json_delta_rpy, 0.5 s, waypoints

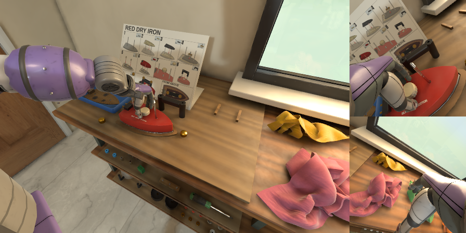R 462 -202 218, 0 0 -100, 100 0 0, 96, tips 15 -12 123, 21 106 124, 4 106 125, -13 107 122. L 437 430 78, -1 4 -100, -96 -29 0, 46, tips 15 -16 125, 24 -77 126, 6 -77 125, -10 -41 64. Base. Head 41 43. Camera 174 54 460, 55 48 -68, 65 -76 0

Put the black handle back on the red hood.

{"right": {"position": {"x": 0.1, "y": -0.2, "z": 0.1}, "rotation": {"roll": -0.1, "pitch": 0.0, "yaw": 0.0}}, "left": {"position": {"x": 11.1, "y": -0.9, "z": 28.8}, "grip": 0.36, "thumb": {"thumb_x": 0.0, "thumb_y": -6.0, "thumb_z": 0.0}, "index": {"index_x": 0.0, "index_y": 6.0, "index_z": 0.0}, "middle": {"middle_x": 0.0, "middle_y": 5.0, "middle_z": 0.0}, "ring": {"ring_x": 0.0, "ring_y": 0.1, "ring_z": 1.7}}, "base": {"forward": -0.1, "left": -0.1, "turn_left": 0.0}, "head": {"pan": -0.1, "tilt": 0.0}}
